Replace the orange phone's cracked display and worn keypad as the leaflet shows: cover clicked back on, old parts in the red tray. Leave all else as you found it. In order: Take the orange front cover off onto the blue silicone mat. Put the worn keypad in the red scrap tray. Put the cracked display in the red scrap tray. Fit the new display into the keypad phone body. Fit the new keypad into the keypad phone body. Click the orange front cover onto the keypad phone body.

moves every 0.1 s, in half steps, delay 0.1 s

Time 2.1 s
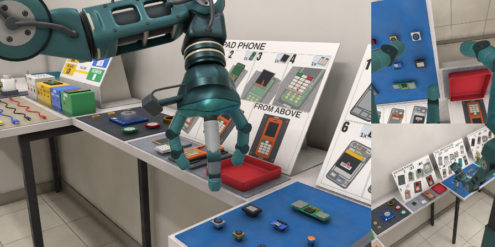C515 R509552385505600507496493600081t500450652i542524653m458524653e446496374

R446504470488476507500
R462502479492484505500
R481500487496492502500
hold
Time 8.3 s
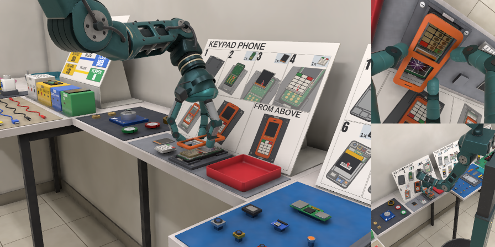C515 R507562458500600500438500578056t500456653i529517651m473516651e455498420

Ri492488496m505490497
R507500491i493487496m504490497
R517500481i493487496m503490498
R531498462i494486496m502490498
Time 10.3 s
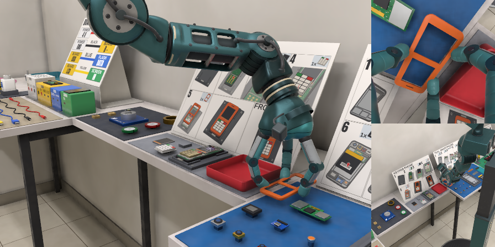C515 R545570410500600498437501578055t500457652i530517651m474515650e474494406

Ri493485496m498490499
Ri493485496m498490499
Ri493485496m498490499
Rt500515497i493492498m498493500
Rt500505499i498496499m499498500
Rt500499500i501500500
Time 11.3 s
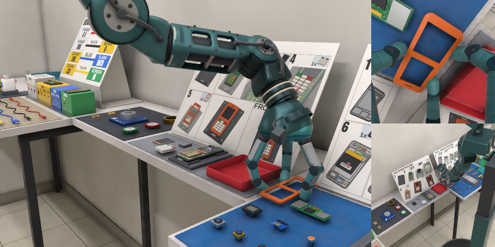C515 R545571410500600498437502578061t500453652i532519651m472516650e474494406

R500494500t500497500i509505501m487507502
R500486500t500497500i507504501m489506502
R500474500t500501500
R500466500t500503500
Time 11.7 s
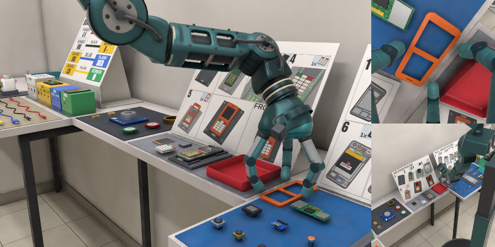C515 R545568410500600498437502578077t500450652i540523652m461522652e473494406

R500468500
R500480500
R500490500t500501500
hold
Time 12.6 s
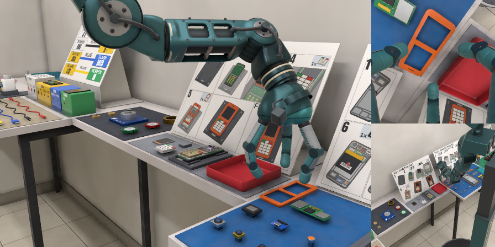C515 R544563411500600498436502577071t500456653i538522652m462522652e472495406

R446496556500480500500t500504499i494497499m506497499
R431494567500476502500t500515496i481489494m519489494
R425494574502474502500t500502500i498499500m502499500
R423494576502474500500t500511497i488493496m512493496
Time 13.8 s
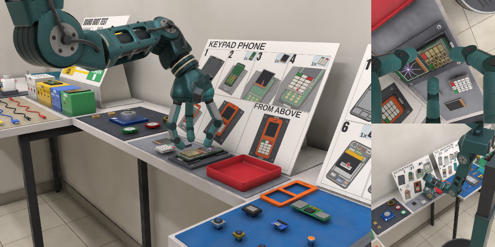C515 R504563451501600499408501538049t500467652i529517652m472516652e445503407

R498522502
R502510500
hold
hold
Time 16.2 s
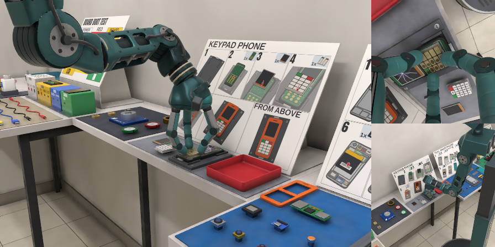C515 R503565452500600500407500537029t500476652i518510651m479512652e445503407

R498480498
R500484500
hold
R500498500
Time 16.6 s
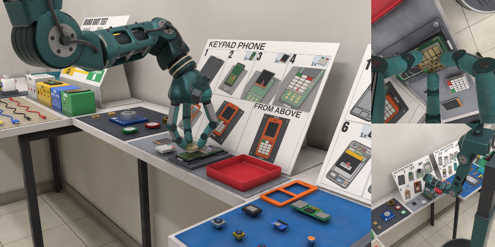C515 R503562451500600500407500537029t500475652i517510651m480512652e445503407

hold
hold
R508500495
R521498488
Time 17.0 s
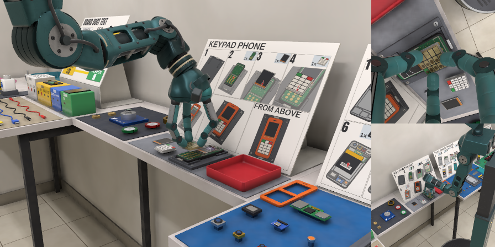C515 R503562451500600500407500537029t500475652i517510651m480512652e445503407

R540498475
R557498464500500498500
R571496455
R581494452
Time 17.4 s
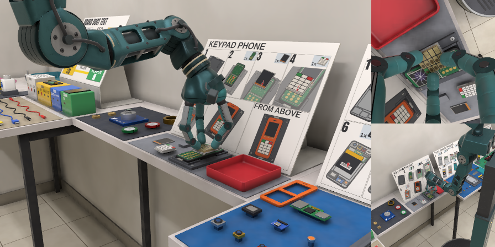C515 R514561444500600500407500537029t500475652i517510651m480512652e449502407

R582496448502502496500t500504498i497498498m506496497
R582498448t500505498i496498498m507496496
R573504454t500506498i495497498m508495496
R561512463i495497498
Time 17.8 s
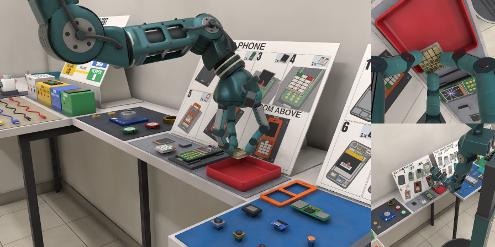C515 R531561434502600501407501538028t500475652i517510650m480512652e457500407

R536528477
R513540491
R500536498
R498524500500500498500t500505498i497499498m507496497
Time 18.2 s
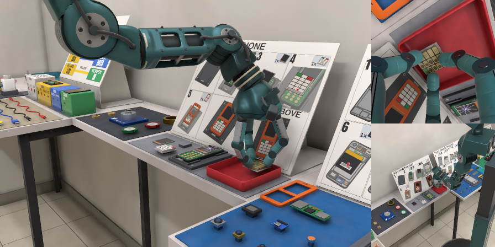C515 R536568431502600501407501538028t500475652i516509650m480512652e461499407

Rt500504499i499499499m505497498
hold
hold
hold
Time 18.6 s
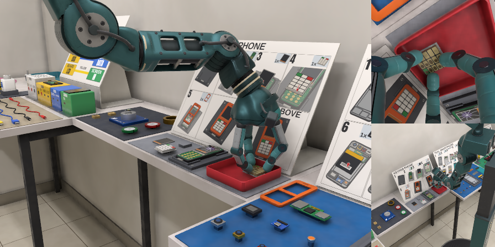C515 R536569431502600501407502538028t500475652i516509650m480512652e461499407

Ri499500500m504497498
Rt500501499i502501501m502499499
R500494500t500499500i506503502m498501500
R500482500t500498500i507504502m497502501
R496468504
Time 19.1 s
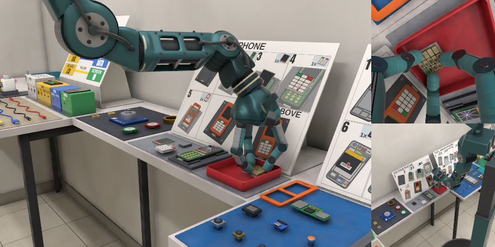C515 R536569431502600501407502538029t500475652i518510651m480512652e460499407

R491456511
R476462530
R456482555
R439500573498500502500
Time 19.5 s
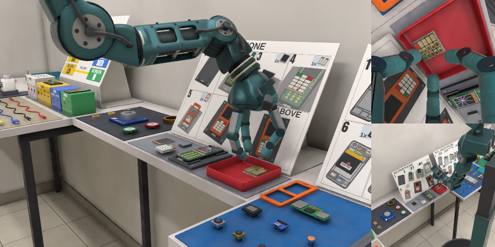C515 R533561435503600501407502538036t500473652i523513652m477513653e457500408

R434506581498498504500
R436508581
R439508575
R452506558500500502500
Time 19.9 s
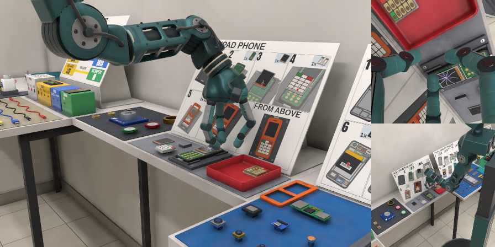C515 R521562450501600500407501537037t500473652i523513652m477513653e454500412

R467502541
R482500523500500502500
hold
hold
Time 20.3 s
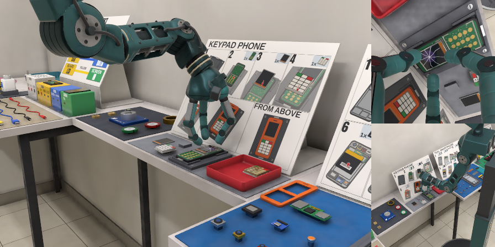C515 R513562459501600500407501537037t500473652i523513652m477513653e453500416

hold
hold
R500504500t500497500i503502500m497502500
R500508500t500493500i506503500m494503500
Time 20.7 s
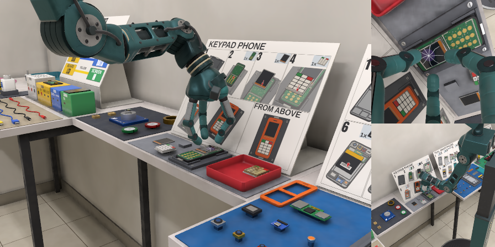C515 R513562459500600500407500537037t500473652i523513652m477513653e453500416

R500508500t500494500
R502508500
R502512500
R500516500
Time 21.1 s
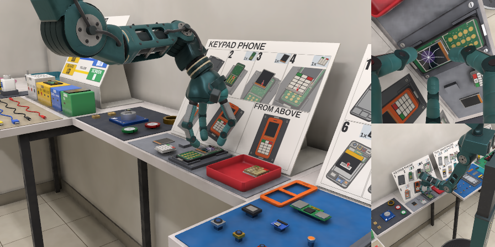C515 R513564459500600500407500537049t500467652i528516652m472516653e453499416

R498514498
R500510500
R500506500
hold
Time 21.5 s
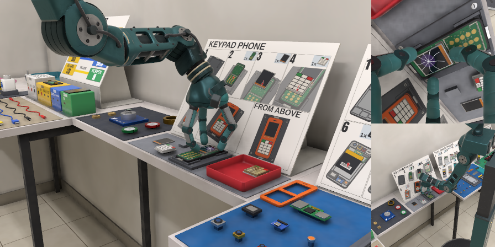C515 R513567459500600500407500537050t500467652i529517652m471517653e454499416

hold
Rt500502500i498499500m503498500
Rt500504500i496498500m505497500
Rt500504500
Rt500504500i496498500m505497500
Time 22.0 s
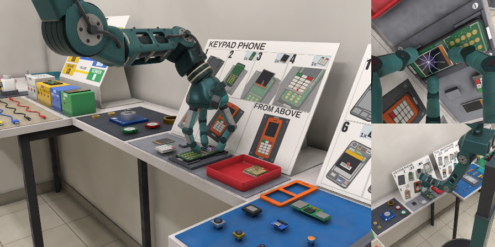C515 R513567459500600500407500537042t500470652i526515652m475514653e454499416

Rt500504500i496498500m505497500
Rt500504500i501500500m505497500
Rt500504500m501500499
Rt500504500
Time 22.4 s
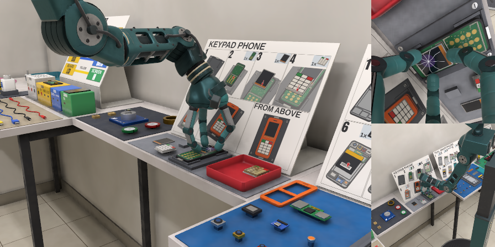C515 R513567459500600500407500537038t500475652i526515652m477513653e454499416

Rt500504500
Rt500505500
Rt500505500
Rt500501500i499500500
R498502500500500502500t500503498i495497498m506497498
Rt500506497i491495497m509495497
Rt500508497i491495497m510494496
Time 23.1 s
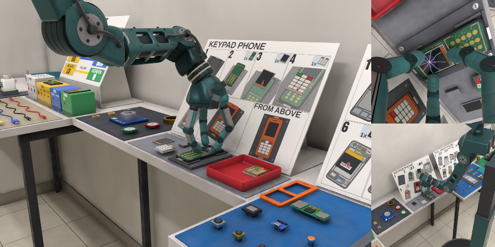C515 R513567459500600500407500537034t500477653i524514652m477513652e454499416

Rt500508497
hold
R498498498
R498494498
R498488498
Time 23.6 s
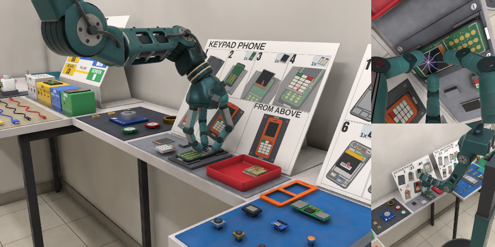C515 R513566459500600500407500537032t500477652i521512651m477513652e453499416

R498484498
R498480498
R500480500
R500486502
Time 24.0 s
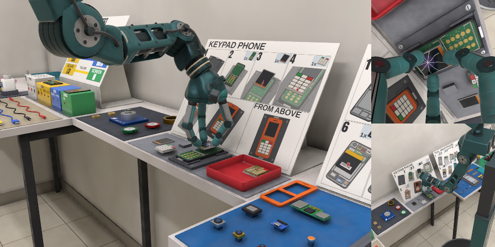C515 R512563458500600500407500537032t500477652i521512651m477513652e453500415

hold
hold
hold
R505500490500510500500
R508498477500522500500
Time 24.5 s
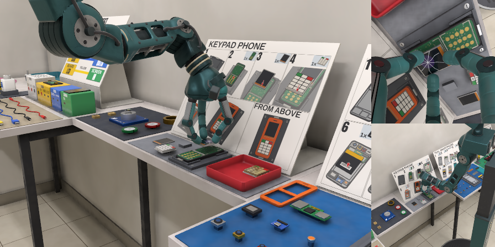C515 R512562458500600500407500537032t500477652i521512651m477513652e453500415

R513498465500532500500
R515498459500536500500
R515498457498538500500
R515496459498538498500
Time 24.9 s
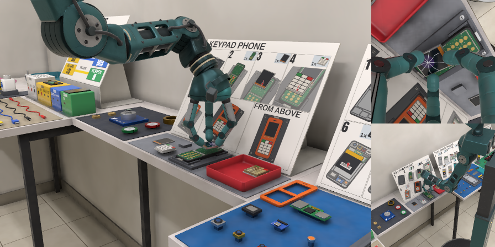C515 R515562451500600500418500558032t500477652i521512651m477513652e455500414

R515496459498538498500
R515498457500538500500
R513498457500538500500
R513498457500540500500
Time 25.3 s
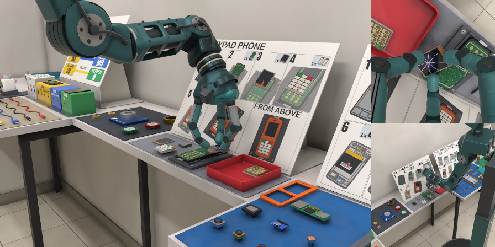C515 R518561442500600500437500578032t500477652i521512651m477513652e457499413

R515498457498540500500
R515498459498538500500
R515498459498538500500
R515498459500538500500
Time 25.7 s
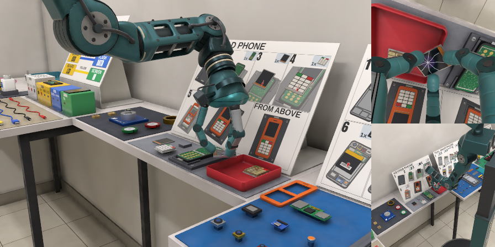C515 R521561433500600499462501592032t500477652i521512651m477513652e461498412

R513502463500536500500
R510512469498530500500
R506528479498520500500
R503542490
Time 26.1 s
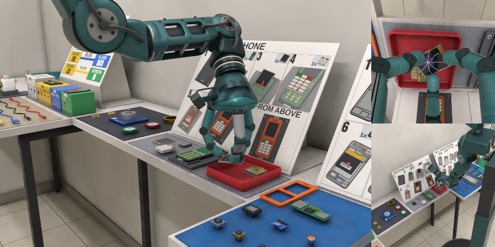C515 R523562427500600499483501599032t500477652i521512651m477513652e464497411

R502540496
R500528500
R500512500
R500504500
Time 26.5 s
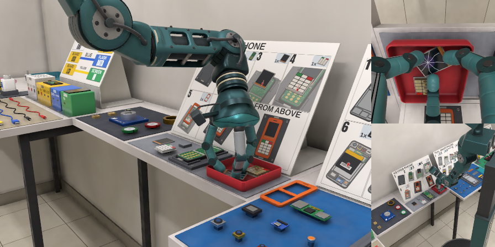C515 R524570425500600499487501599032t500477652i521512651m477513652e466497412

R500500500
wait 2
Rt500505498i497498499m507496497
Rt500499499i501500500m502499499
Rt500495500i503502501m499501500
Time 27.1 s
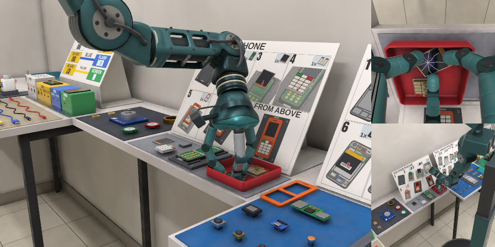C515 R524570425500600499487501599032t500477652i521512651m477513652e466497412

Rt500494500
Ri503502501
R500498500t500498500
R500488500
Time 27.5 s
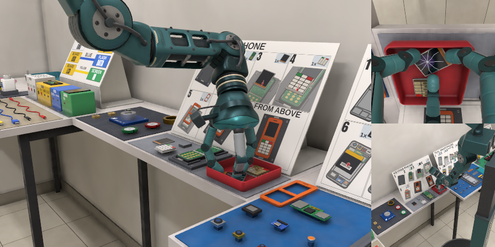C515 R524570425500600499487501599039t500471652i524514652m476514652e466497412

R500474502t500501500
R495458508500496500500
R487452519500490500500
R473468542500480500500
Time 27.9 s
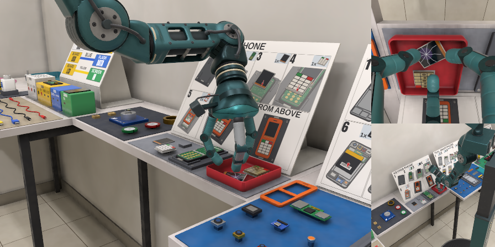C515 R523562427500600499483501599039t500472652i524514652m476514652e463498411

R461490565500470500500
R452504580500462500500
R450506584500460502500
R450506582502462502500
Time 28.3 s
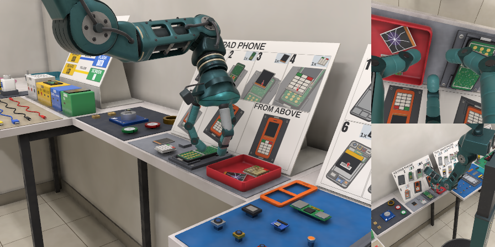C515 R514561442501600498460502591039t500472652i524514652m476514652e457499415

R452504582502462500500
R450504580502462500500
R450504582502460502500
R450504582500460502500
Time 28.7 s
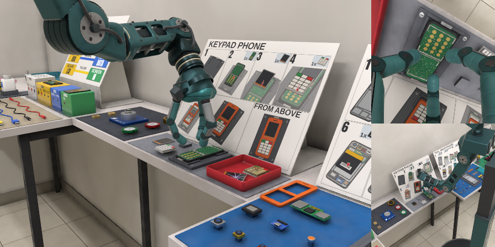C515 R503562459501600499436501577039t500472652i524514652m476514652e453498420

R452504582500462502500
R452504582502462500500
R452504582502462500500
R452504580502462502500
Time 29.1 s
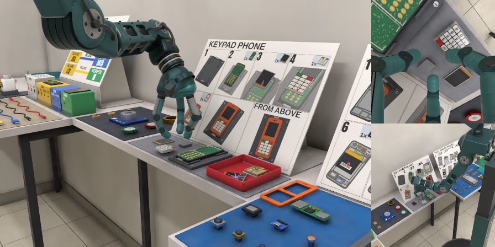C515 R493563476501600499417501556039t500472652i524514652m476514652e450496427

R455504574502466502500
R466504555502474500500
R477502536500482500500
R489500517
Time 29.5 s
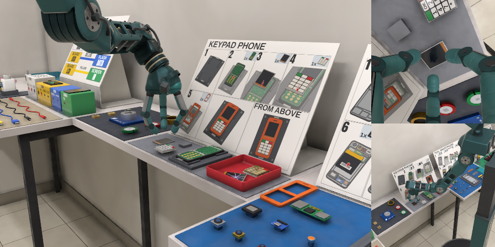C515 R485564488500600499408501538039t500472652i524514652m476514652e448493434

hold
hold
hold
hold
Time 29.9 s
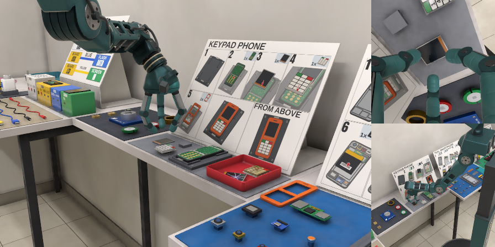C515 R485564489500600500407500537039t500472652i524514652m476514652e448493434

R502510500t500494500i505503500m495503500
R504520500
R504528500
R502528500
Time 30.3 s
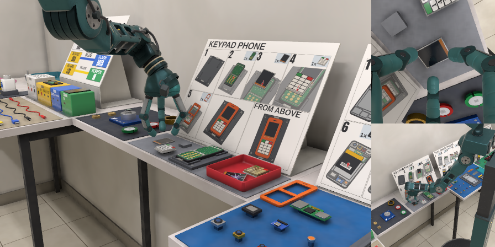C515 R485567489500600499407500538049t500467652i528516652m472516652e448492435

R502524500
R500516500
R500508500502500500500
hold
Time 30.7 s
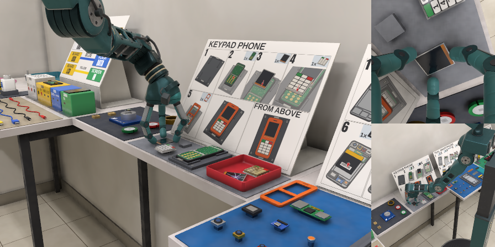C515 R485571489500600500407500538050t500466652i529517652m471517652e449492437

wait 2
Rt500502500i498499500m502499500
Rt500505500i496498500m504498500
hold
Rt500505500i496498500m504498500
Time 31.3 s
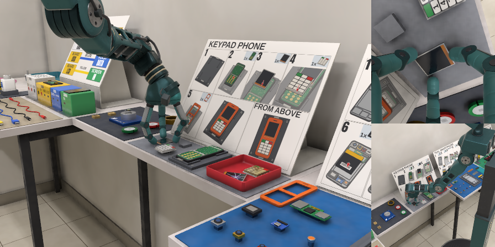C515 R485571489500600500407500538045t500470652i527516652m473515652e449492436

Rt500505500i496498500m504498500
Rt500505500i496498500m504498500
Rt500505500i499500500m504498500
R500500500t500499500i501501500m504498500
